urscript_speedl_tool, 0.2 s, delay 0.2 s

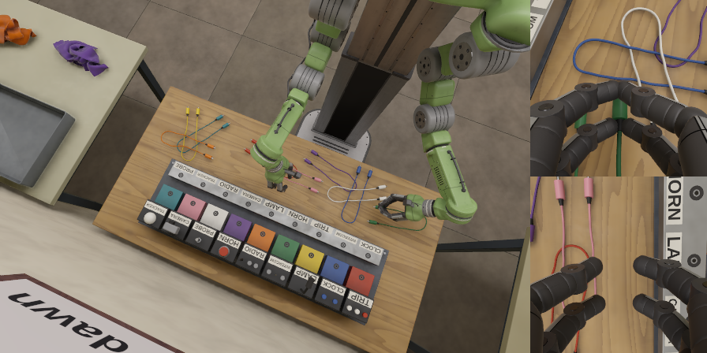R 63 1083 263, 24 97 -11, -40 0 -92, 24, tips 18 -20 146, 18 20 147, -18 20 147, -18 -20 147. L 447 1145 171, -65 75 13, 20 0 98, 0, tips 18 4 145, 18 -5 145, -18 -8 146, -18 10 147. Base. Camera 1237, 0 97 25, 100 0 0

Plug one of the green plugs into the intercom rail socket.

speedl(in_tool([0.001, 0.001, 0.001, 0.00, 0.00, 0.00]), a=5) # right
rq_move(206) # right
set_thumb([0.000, 0.000, 0.000]) # right
set_index([0.000, 0.000, 0.000]) # right
set_middle([0.000, 0.000, 0.000]) # right
set_ring([0.000, 0.000, 0.000]) # right
speedl(in_tool([0.044, -0.038, 0.004, -0.09, -0.23, 0.09]), a=5) # left
rq_move(255) # left
set_thumb([0.000, 0.000, 0.000]) # left
set_index([0.000, 0.000, 0.000]) # left
set_middle([0.000, 0.000, 0.000]) # left
set_ring([0.000, 0.000, 0.000]) # left
set_base([0.000, 0.000, 0.00])
